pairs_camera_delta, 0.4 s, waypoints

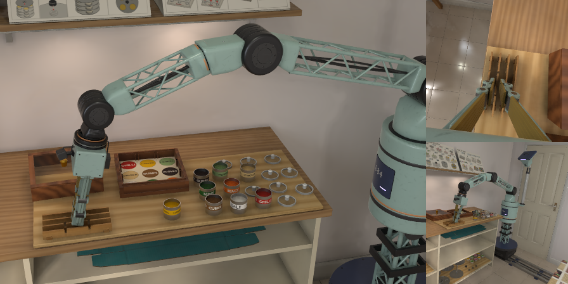R -389 212 1718, -23 88 41, -25 -46 85, 16. Camera 1066, 2 -88 -47

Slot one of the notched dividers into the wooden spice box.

position x=+0 y=+15 z=+8 grip=-16
